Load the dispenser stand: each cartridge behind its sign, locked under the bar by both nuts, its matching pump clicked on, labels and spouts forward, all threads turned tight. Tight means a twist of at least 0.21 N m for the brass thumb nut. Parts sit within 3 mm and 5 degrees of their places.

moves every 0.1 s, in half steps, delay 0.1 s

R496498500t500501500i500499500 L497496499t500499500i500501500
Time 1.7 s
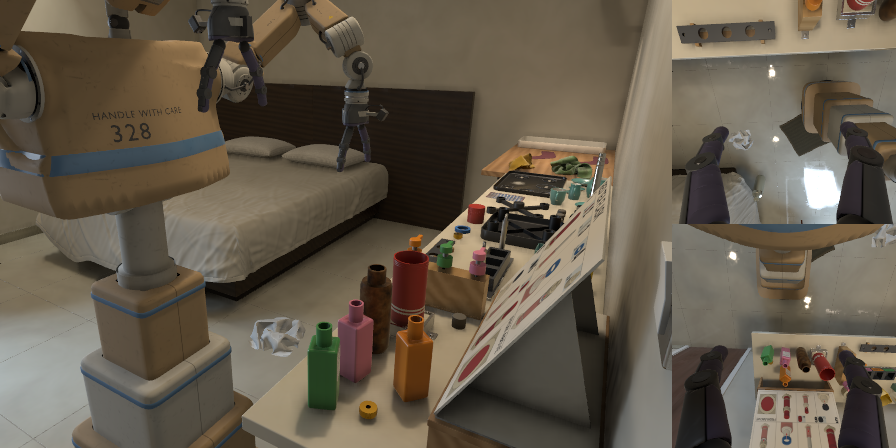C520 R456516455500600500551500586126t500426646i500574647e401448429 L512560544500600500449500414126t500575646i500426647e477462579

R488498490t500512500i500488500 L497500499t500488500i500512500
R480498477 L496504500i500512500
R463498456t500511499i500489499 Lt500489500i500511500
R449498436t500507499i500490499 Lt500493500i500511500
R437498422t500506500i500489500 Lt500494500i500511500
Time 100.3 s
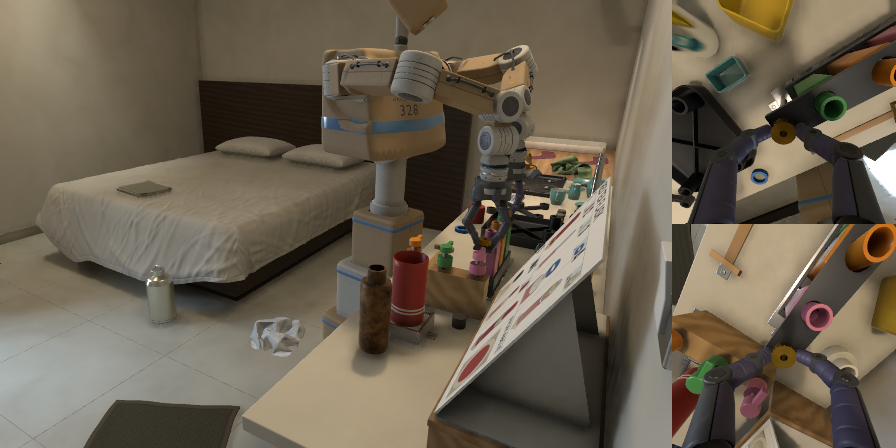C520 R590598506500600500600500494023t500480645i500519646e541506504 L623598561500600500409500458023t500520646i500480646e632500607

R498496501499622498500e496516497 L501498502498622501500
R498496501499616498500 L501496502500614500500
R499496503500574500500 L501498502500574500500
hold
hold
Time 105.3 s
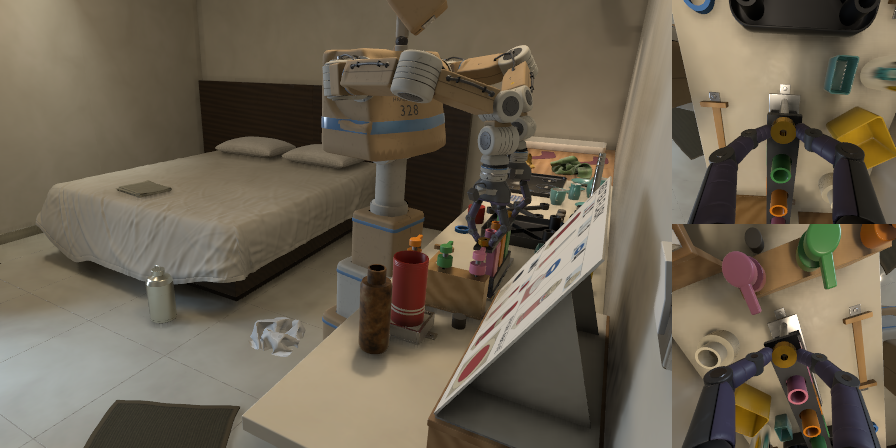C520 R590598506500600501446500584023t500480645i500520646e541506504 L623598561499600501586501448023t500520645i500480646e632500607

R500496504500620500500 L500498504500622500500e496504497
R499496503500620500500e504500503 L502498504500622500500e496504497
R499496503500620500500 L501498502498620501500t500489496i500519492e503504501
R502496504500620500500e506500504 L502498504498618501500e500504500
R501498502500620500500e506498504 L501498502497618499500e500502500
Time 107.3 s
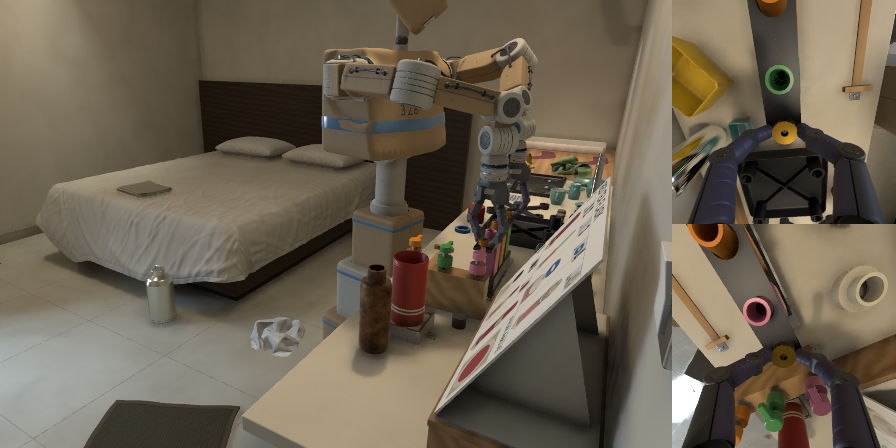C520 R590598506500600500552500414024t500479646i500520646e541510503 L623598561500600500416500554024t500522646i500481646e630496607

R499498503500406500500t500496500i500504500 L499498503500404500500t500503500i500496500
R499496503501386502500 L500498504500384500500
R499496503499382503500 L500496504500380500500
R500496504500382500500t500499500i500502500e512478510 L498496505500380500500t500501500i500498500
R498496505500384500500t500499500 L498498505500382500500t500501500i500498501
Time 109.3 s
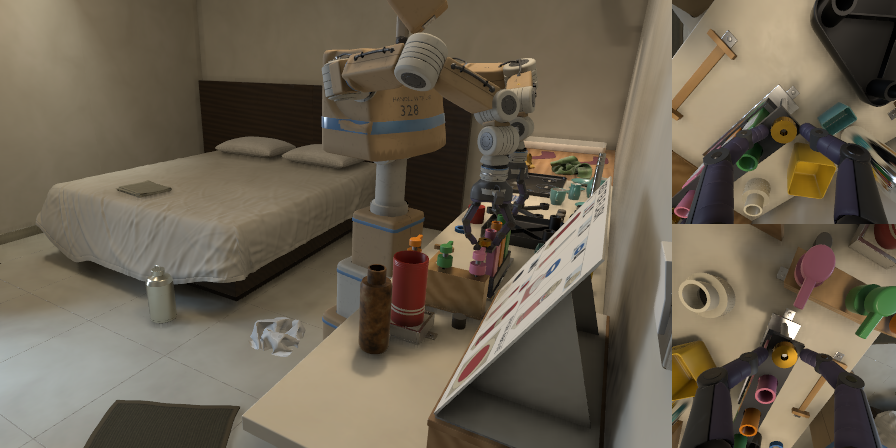C520 R590598506500600500400500504036t500474646i500526647e543499506 L623598561500600500589500546035t500526646i500474647e636508609

R499498503500390500500t500514495i500478492 L499498503500388500500t500486496i500521493
R499496503500432500500t500504500i500498500 L499496503500430500500t500496500i500505500
R500496504500488500500t500501500i500497499 L500498504500488500500t500498500i500503500
R500496504500546500500t500514495i500478491 L498498505498546501500t500484494i500521491
R499498503500588500500t500527487i500460477 L498498505498590501500t500472486i500539477
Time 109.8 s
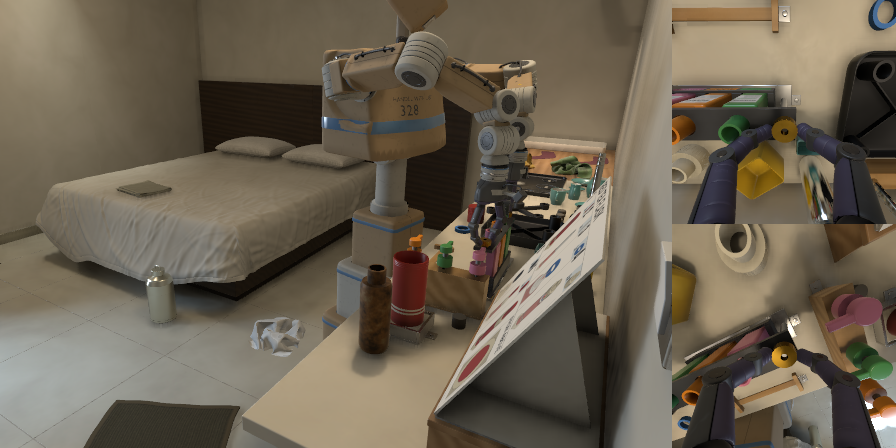C520 R590598506500600500413500451025t500479645i500521646e543498506 L623598560500600500551500586025t500522646i500481646e636509609

R499498503500606500500t500531483i500454470 L500498504500608500500t500467482i500545470
R499496503500612500500 L499496503500614500500
R500496504500612500500t500531483i500454470 L500496504500612500500t500468482i500545470
R500496504498610501500e501514497 L500496504500612500500
R500496504498610501500 L500496504500612500500t500468483
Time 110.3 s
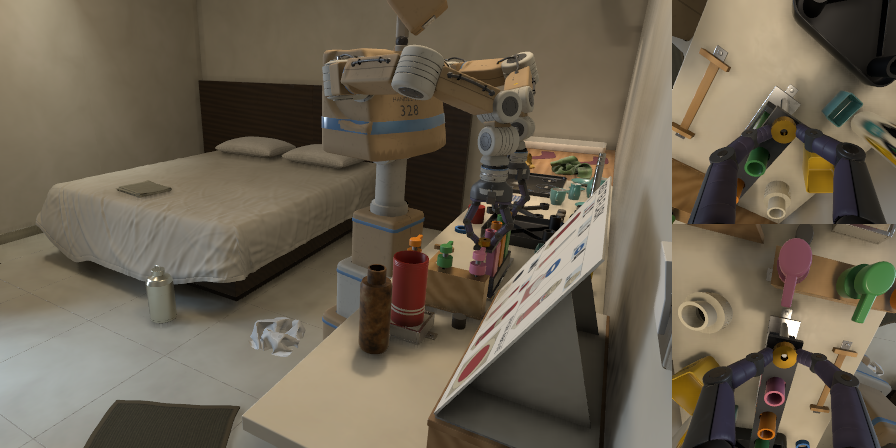C520 R590598506500600500411500545021t500481644i500519645e542504504 L623599560499600500600501505021t500519644i500482645e635504608

R500496504500610500500 L500496504500610500500
R500496504500612500500e502510499 L502496504500612500500e493498495
R500496504500610500500e505498502 L502496504497610499500
R502496504498610501500e506496504 L502496504497612499500e499502498
R502496504500608500500e504504505 L502496504499610498500e499506498
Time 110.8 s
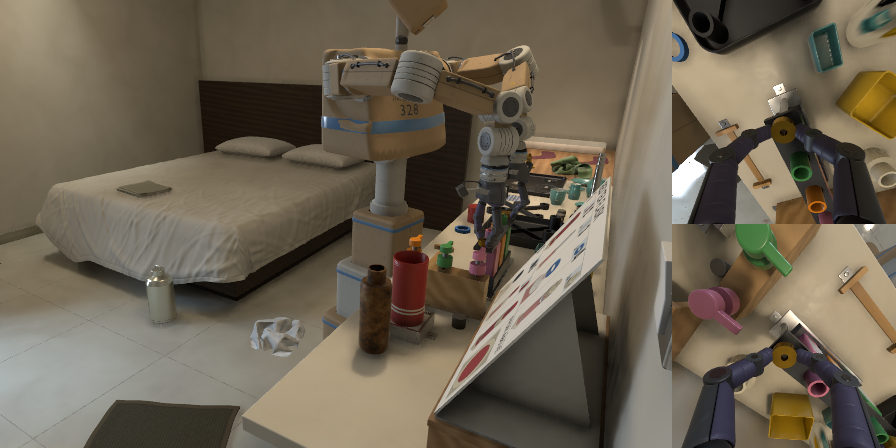C520 R590598506500600500492500600021t500481644i500519645e541506504 L622599561500600500555500417021t500519644i500481645e633500608

R501496502500608500500e504502500 L504496503500610500500e499506498
R501496502500612500500e504500503 L504496503500612500500e499504498
R501496502498612501500e504498503 L504496503498612501500e499500498
R501496502500612500500 L503496501498614501500e500500500
R501496502500612500500e502500499 L503496501497614499500e496502497
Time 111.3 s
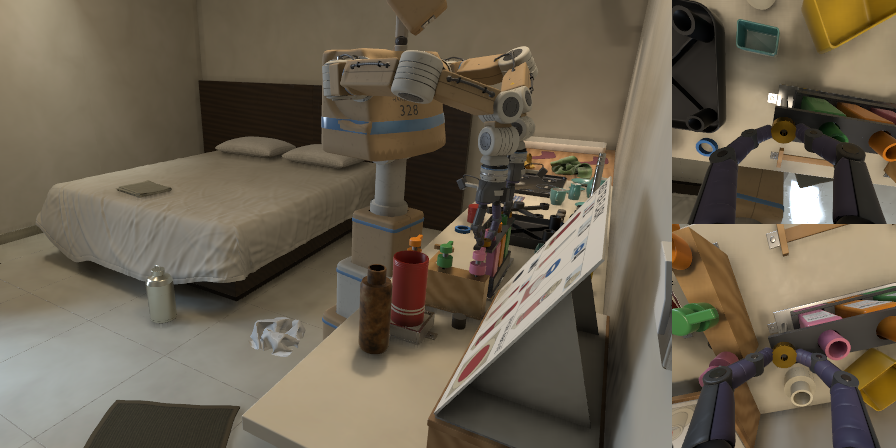C520 R590598506499600500579501561021t500481644i500519645e542506504 L622599561499600501458500409021t500519645i500482645e633501608

R501496502500604500500 L503496501497604499500
R501496502498564501500 L503496501497564499500e500500500
L502496499500526500500
R501496502499504498500
hold
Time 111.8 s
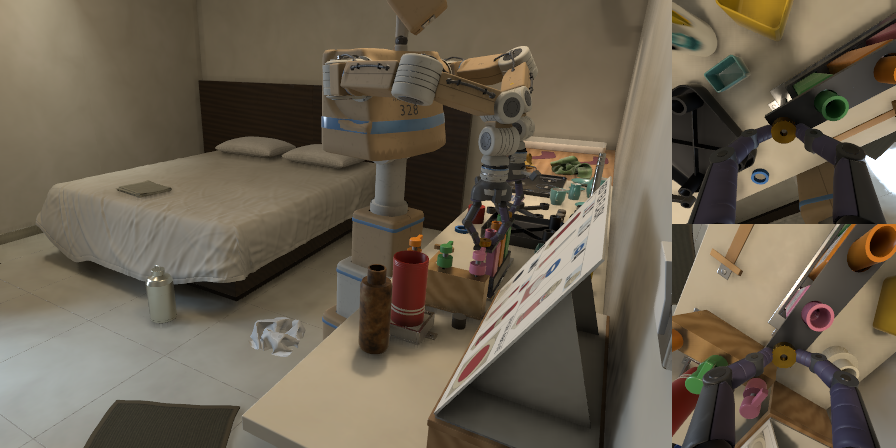C520 R590599506499600500600501506021t500481645i500518645e542508504 L623599561500600501414501449021t500519645i500482645e633501607

R501496502500500500500
hold
hold
R501496502500536500500e506488504 L503496501497536499500e500502500
R501496502498574501500 L503496501498574501500
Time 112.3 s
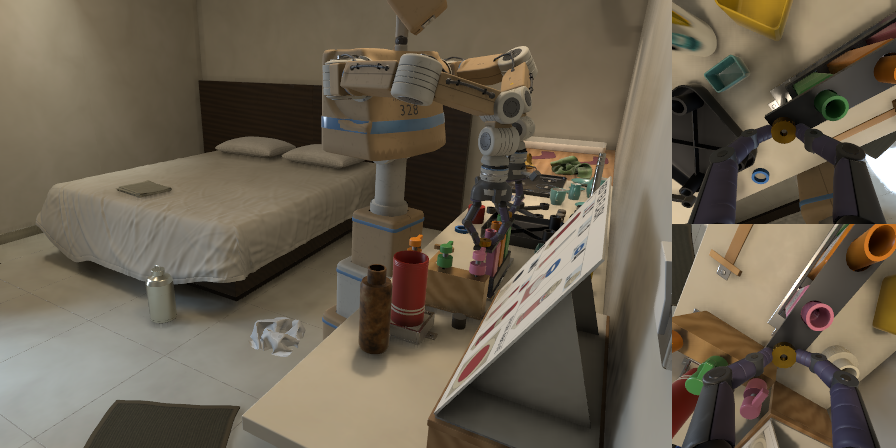C520 R590599506500600500600500502021t500481644i500518645e541508504 L623599561500600501412501452021t500519645i500482645e632501607

R501496502498592501500e506496504 L503496501498590501500e503502501
R501496502500588500500 L504496500498586501500
R501496502500556500500 L503496501498556501500
R501496502500522500500
hold
